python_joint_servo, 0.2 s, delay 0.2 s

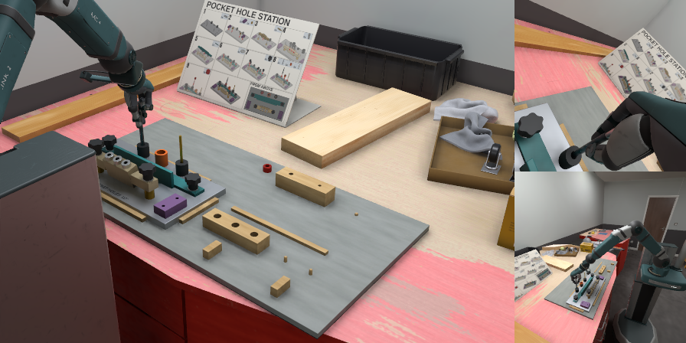R joints 67 41 92 9 2, 329 -593 125, 2 0 -100, 36 -93 1, 0, tips 15 37 124, 16 57 125, 7 45 63. Torso joints 753. Base. Camera -736 309 779, 53 -68 -50, -78 -62 1
arm.servo_j([1.170, 0.716, 1.611, 0.158, 0.036])
arm.gripper.move(0.000)
arm.move_thumb(0.015, 0.037, 0.124)
arm.move_index(0.016, 0.057, 0.125)
arm.move_middle(0.007, 0.045, 0.063)
torso.move(0.753)
base.move(0.000, 0.000, 0.000)

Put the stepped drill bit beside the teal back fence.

arm.servo_j([1.171, 0.740, 1.615, 0.131, 0.035])
arm.move_thumb(0.016, 0.047, 0.121)
arm.move_index(0.017, 0.046, 0.121)
